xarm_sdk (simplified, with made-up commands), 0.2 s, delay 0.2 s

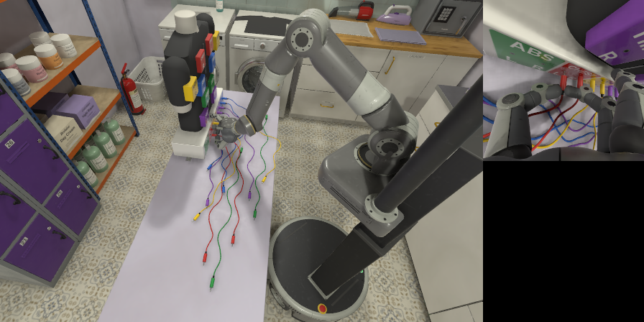R 663 262 50, 70 18 -69, 67 -51 54, 4, tips 0 -15 159, 30 94 176, 0 12 161, -30 95 176. Base. Camera -100 689 887, 51 -39 -76, -58 -82 3
arm.set_servo_cartesian([663.4, 261.9, 50.0, 142.0, -28.5, 72.9])
arm.set_gripper_position(20)
arm.move_thumb(0.0, -15.2, 159.0)
arm.move_index(30.3, 94.5, 176.2)
arm.move_middle(0.0, 11.7, 160.9)
arm.move_ring(-30.3, 94.7, 176.2)
base.move(0.0, 0.0, 0.0)

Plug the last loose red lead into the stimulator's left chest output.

arm.set_servo_cartesian([666.7, 265.4, 50.6, 141.9, -28.6, 73.0])
arm.set_gripper_position(0)
arm.move_thumb(0.0, 4.8, 145.0)
arm.move_middle(0.0, -18.4, 138.8)
arm.move_ring(-30.3, 94.6, 176.2)
